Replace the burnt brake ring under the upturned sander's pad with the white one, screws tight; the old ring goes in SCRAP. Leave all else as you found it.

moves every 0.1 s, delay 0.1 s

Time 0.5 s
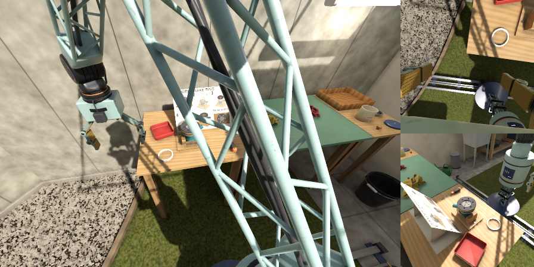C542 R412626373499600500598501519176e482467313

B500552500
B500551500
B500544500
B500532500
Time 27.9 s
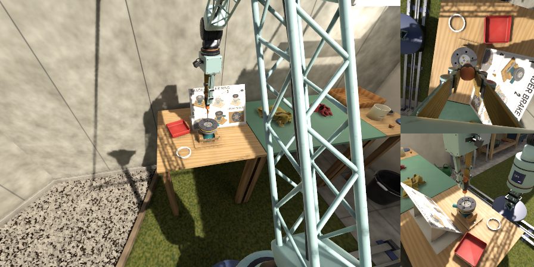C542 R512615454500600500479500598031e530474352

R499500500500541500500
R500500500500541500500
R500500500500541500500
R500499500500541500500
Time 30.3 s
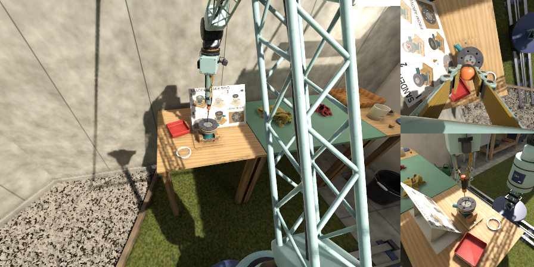C542 R512615454500600500476500403031e530474352

hold
R501503501500500500500
R502506502
R501507502
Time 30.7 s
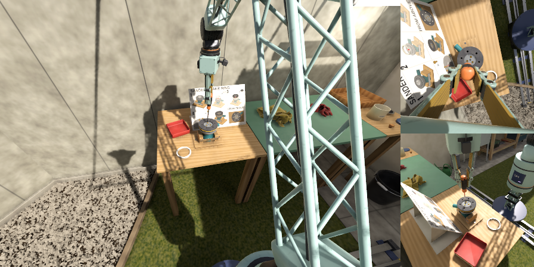C542 R512615454500600500474500403031e530474352

R500505501500497500500
R499503500500483500500
R498503500500468500500
R499502499500460501500
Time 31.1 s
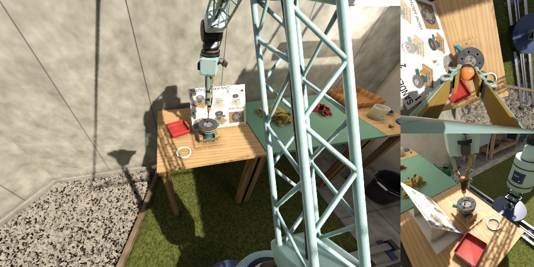C542 R512617455500600500483500401031e530475354

R499502499500459501500
R500502498500458501500
R499502499499458500500
R499502499499459500500
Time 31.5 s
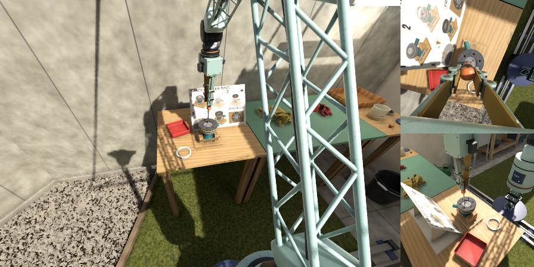C542 R512617455500600500542500409031e530475353

R500502499499459500500
R500502499499458500500
R500502499499458500500
R501503499499459500500
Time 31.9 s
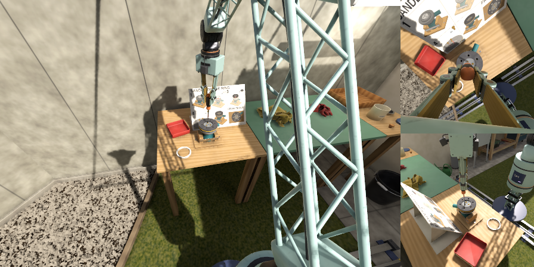C542 R511617455500600501587501450031e530475353

R501502500499459500500
R501502498500459500500
R500502499500458499500
R500502499500458499500
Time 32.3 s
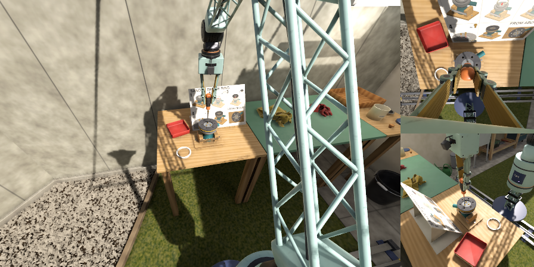C542 R512617455499600500600501509031e531475353

R500502500500459499500
R500502501499459499500
R500503500500459499500
R500502501500459499500
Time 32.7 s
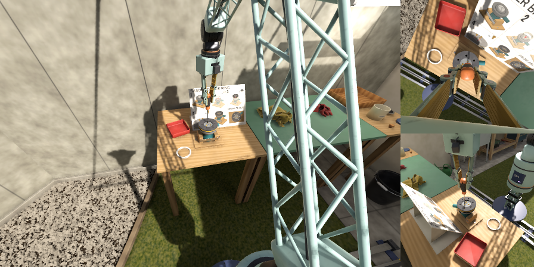C542 R511617455499600500576501565031e530475353

R501502500501459500500
R501502500501458500500
R501502500501458500500
R500502500501459499500
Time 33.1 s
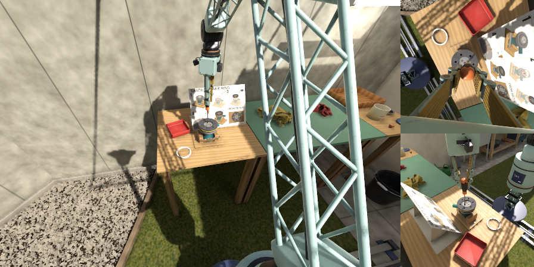C542 R511617454499600499525501597031e530475353

R500502501501459499500
R500502501501459500500
R500502501501459500500
R500502501501459500500
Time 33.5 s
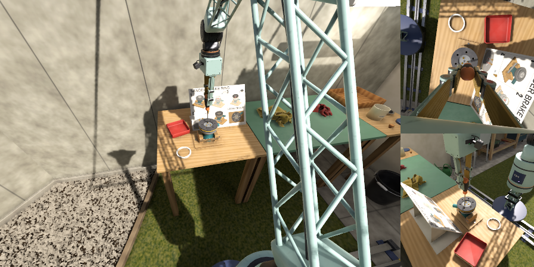C542 R512617454500600499465501594031e530475353

R500502500502459500500
R499502501501459500500
R500502501501459501500
R500502501501458501500
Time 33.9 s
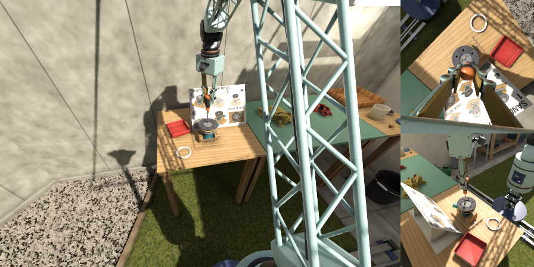C542 R512617454500600499418501557031e530475353

R500501501501462501500
R499497501501478501500
R498493500501497500500
R499493500501518501500
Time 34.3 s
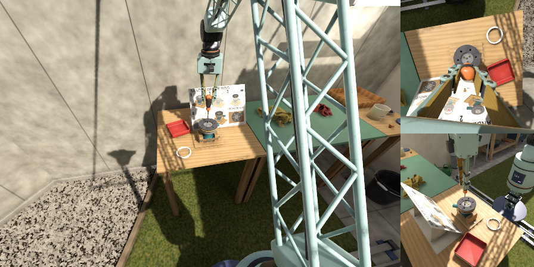C542 R512616454501600499401501510031e530475353

R501496499501533501500
R502499500500540501500
R500499500499541500500
R499500500499541499500
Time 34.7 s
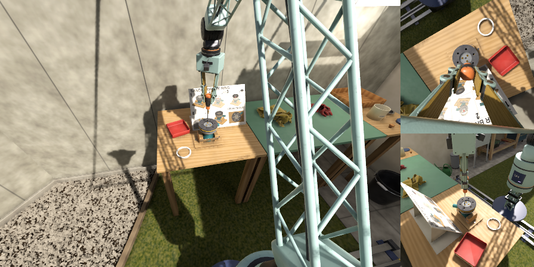C542 R512615454499600501413499549031e531474352

R499500499500540499500
R500500499500540500500
R499499500500541500500
R499500500500541500500
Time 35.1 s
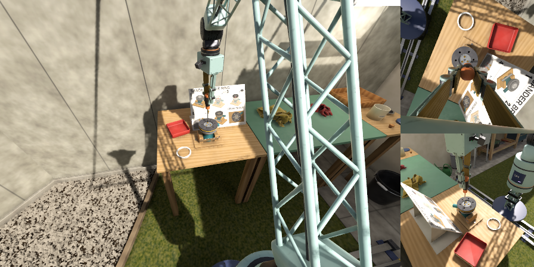C542 R512615454500600500456500590031e530474352

R499500499500541500500
R499500500500541500500
R499500501500541500500
R499500500500541500500
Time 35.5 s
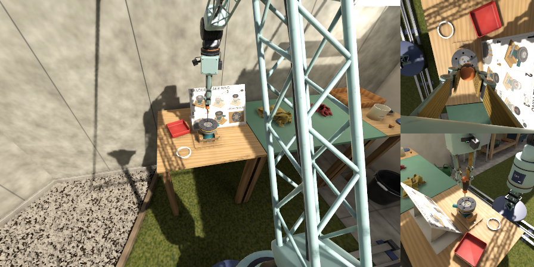C542 R511615454500600500516500599031e530474352

R499499500500541500500
R499499501500541500500
R500500501500541500500
R500500501500541500500
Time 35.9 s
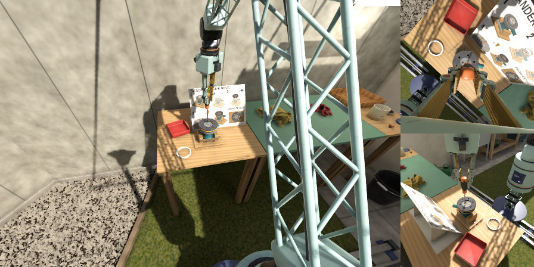C542 R511615454500600500570500572031e530474352

R500500501500540500500
R500500501500540500500
R500500501500541500500
R500499501500542500500
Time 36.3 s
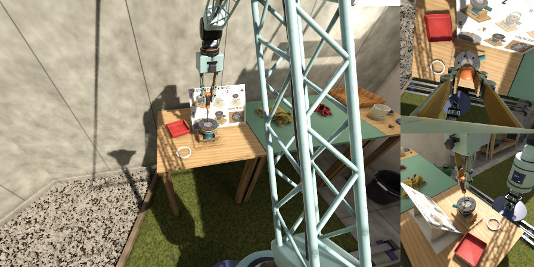C542 R511615454500600500598500519031e530474352

R501500501500541500500
R501500501500541500500
R501500501500541500500
R501500500500541500500
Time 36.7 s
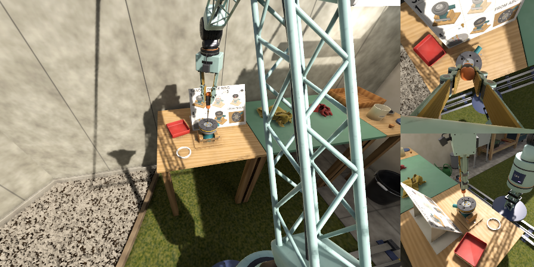C542 R511615455500600500591500459031e530475353

R501500500500541500500
R501500500500541500500
R501500500500541500500
R501500500500541500500
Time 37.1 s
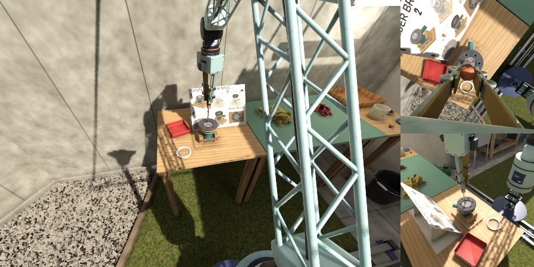C542 R512615455500600500551500414031e530475353

R501499500500541500500
R501499500500541500500
R501500500500536500500
R500500500500520500500
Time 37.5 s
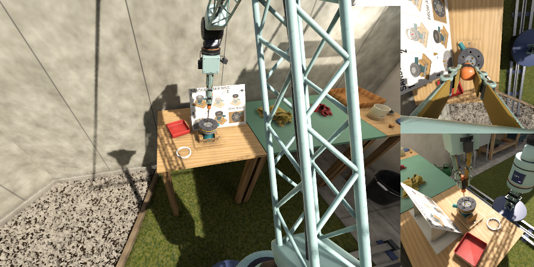C542 R512615455500600500492500400031e531475353

R500500500500506500500
hold
hold
R500503499
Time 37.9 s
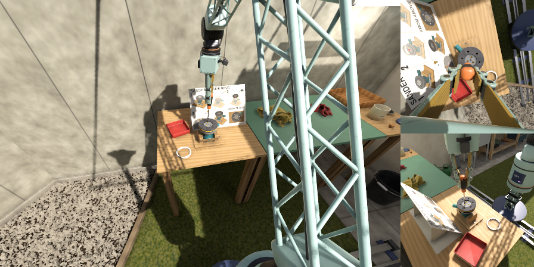C542 R512615455500600500474500403031e531475353

R500506499500501500500
R500507500
R500505500500497500500
R500503500500483500500
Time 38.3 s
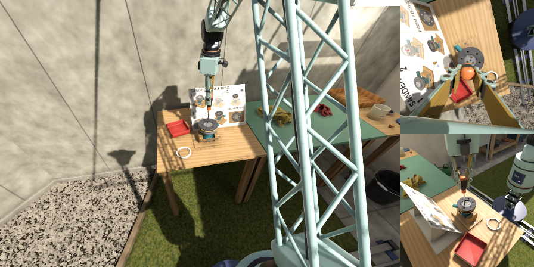C542 R512617455500600500474500404031e531475353

R499503500500468500500
R499503500500460500500
R499503499500458500500
R499503499500458500500
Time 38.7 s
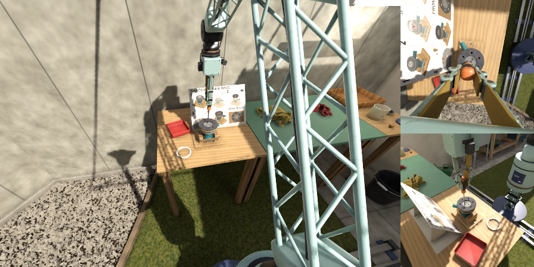C542 R512617455500600500520500402031e530475353

R499503499500458500500
R499503500499459500500
R500503498500459500500
R500503498500458500500
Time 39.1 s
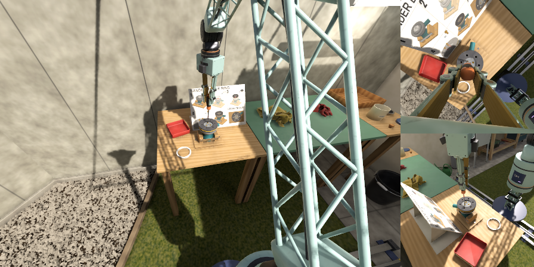C542 R512617455500600500572500431031e530475353

R500503498500458500500
R500503500499458499500
R500503500499459499500
R499503500499458499500
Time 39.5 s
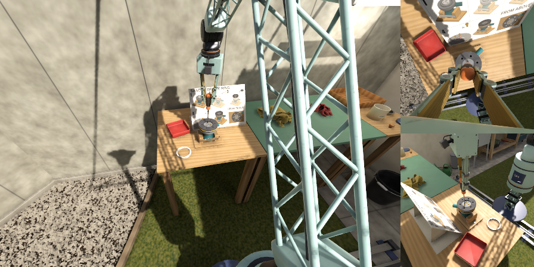C542 R511617454500600500599501486031e530475352

R500503500499458499500
R500503499500458499500
R501503500500458500500
R501503500500459500500
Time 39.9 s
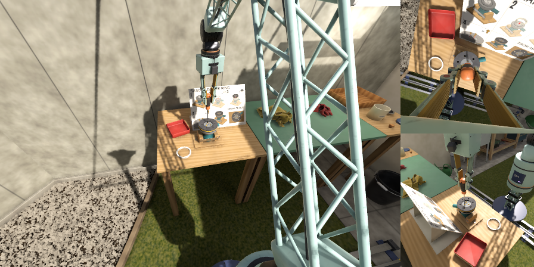C542 R511617454500600501589500545031e530475353

R500503501499459499500
R500503498501458499500
R500503499501458499500
R500503500500458499500
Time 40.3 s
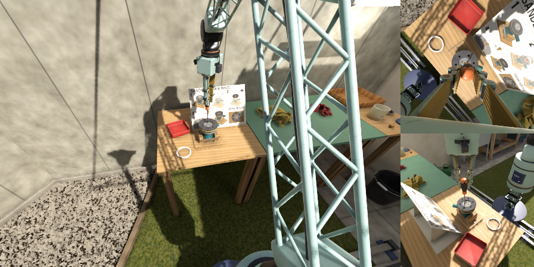C542 R511617454500600500547500588031e530475353

R500503500500458499500
R501503501500458500500
R501503501500459500500
R501502502500459500500
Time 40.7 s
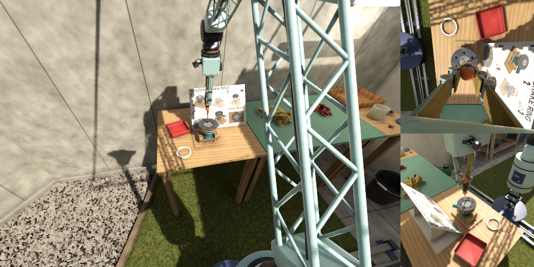C542 R512617454499600499487500599031e530475353

R499502500501458499500
R501502499502458500500
R500502501501458500500
R500502501501458500500
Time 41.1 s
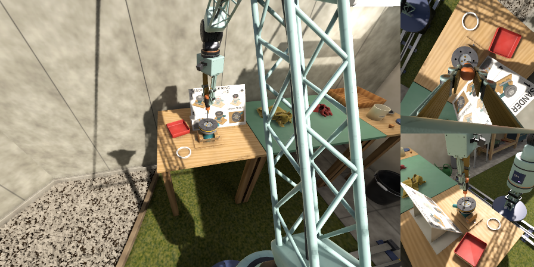C542 R512616454500600500433500574031e530475353

R499502501501459500500
R499502501501459500500
R500501501501462501500
R500497501501477501500
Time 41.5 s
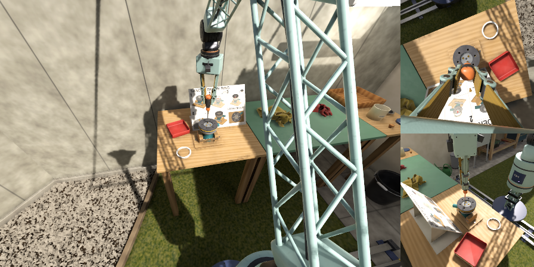C542 R512616454501600499403501523031e530475353

R500493500501495501500
R498493500501517500500
R500497500500533500500
R500500499500540500500
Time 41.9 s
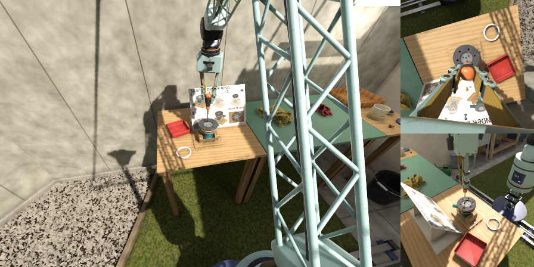C542 R511615454500600500404500527031e530474352

R500500499500541500500
R500499499500541500500
R500499499500541500500
R499500499500541500500
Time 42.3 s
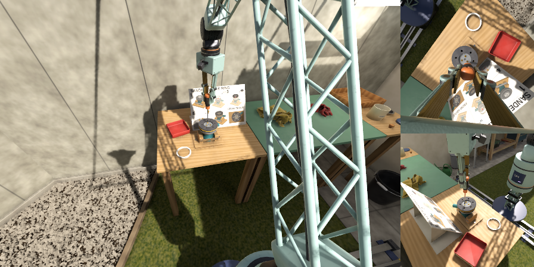C542 R512615454500600500437500578031e530474352

R499500499500540500500
R499500500500540500500
R499499500500541500500
R499500502499541500500
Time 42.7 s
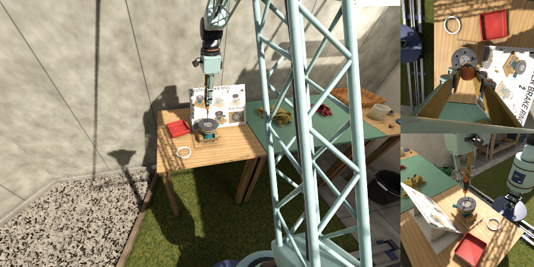C542 R511615454500600501492499600031e530474351

R500500502499541500500
R500500501500541500500
R500499501500541500500
R499499500501541500500
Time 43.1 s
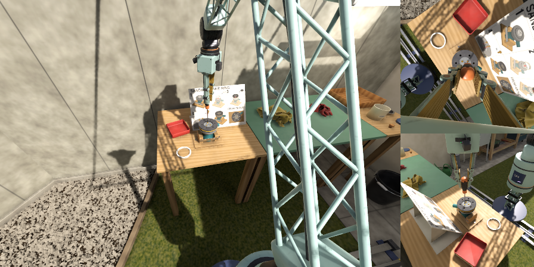C542 R511614454500600500551500586031e530474352

R500500501500541500500
R500500500500541500500
R500500501500541500500
R500500501500541500500
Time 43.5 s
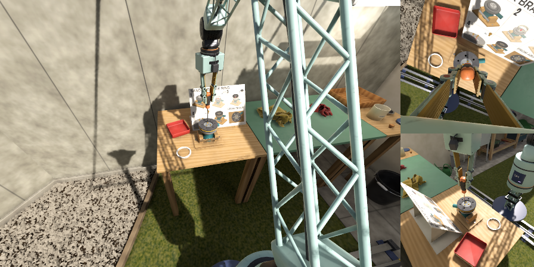C542 R511615454500600500591500541031e530474352

R500499501500541500500
R501500501500541500500
R501500500500541500500
R501500500500541500500
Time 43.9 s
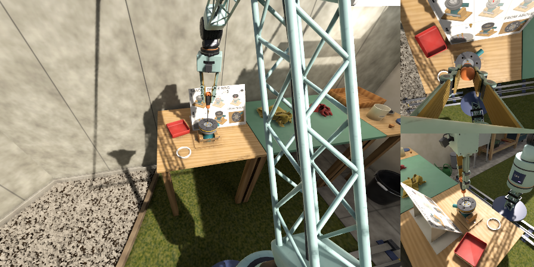C542 R511614455500600500598500481031e530475352

R501500500500541500500
R501500501500541500500
R500500500500541500500
R500500500500541500500
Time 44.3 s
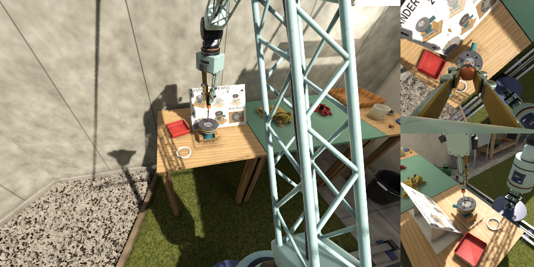C542 R512614455500600500569500428031e530475353

R501500500500541500500
R501500500500541500500
R501500499500541500500
R501500499500541500500
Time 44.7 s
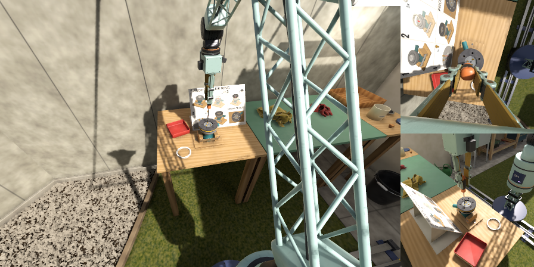C542 R512615455500600500515500401031e530475353

R501499500500535500500
R500499500500520500500
hold
R500500500500501500500
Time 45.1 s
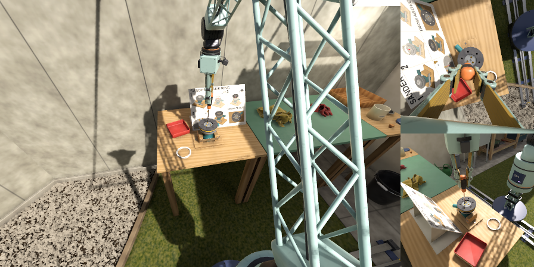C542 R512615455500600500474500403031e531474352

hold
hold
R500503500
R501506500
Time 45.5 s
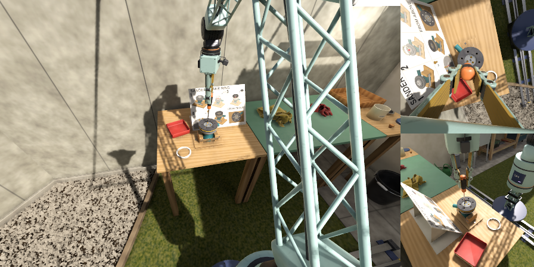C542 R512615455500600500474500403031e531475353

R501507500
R500504500500498500500
R499502499500484500500
R499502499500468500500
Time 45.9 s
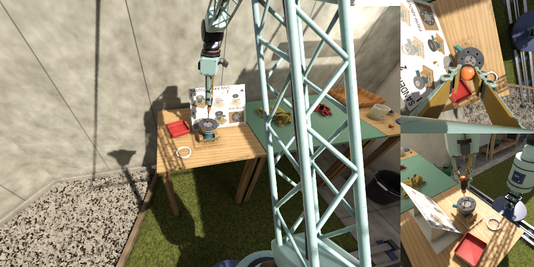C542 R512616455500600500477500403031e531475353

R498502499500460500500
R499502499500458500500
R499502500499458500500
R499502499499458500500
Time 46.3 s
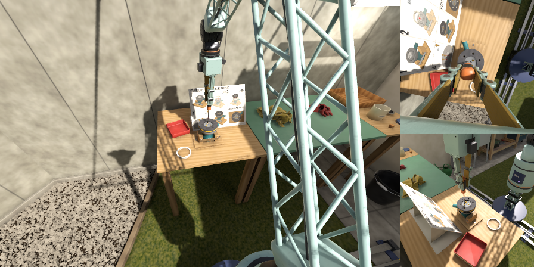C542 R512616455500600501535501406031e530475353

R499503499499458500500
R499503499499458500500
R500503499499459500500
R500503499499459500500
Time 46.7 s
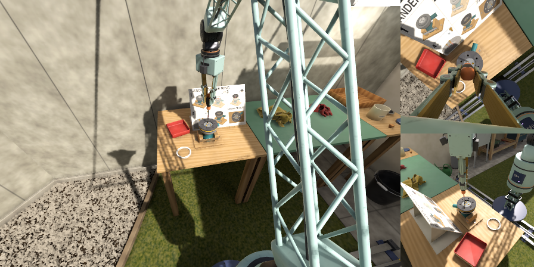C542 R511616455500600501582500443031e530475353

R500502499499458500500
R501502499499458500500
R500503499499458499500
R500503498500458499500
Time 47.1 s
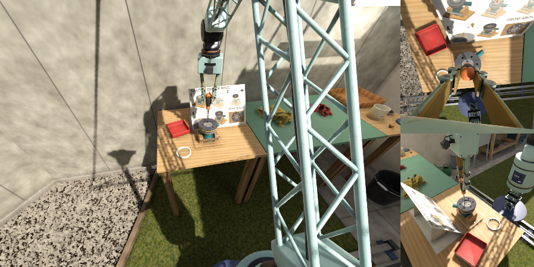C542 R512616455499600500600501501031e531475353

R500503499500458499500
R500503500499459499500
R500502501499459499500
R500502500500459499500
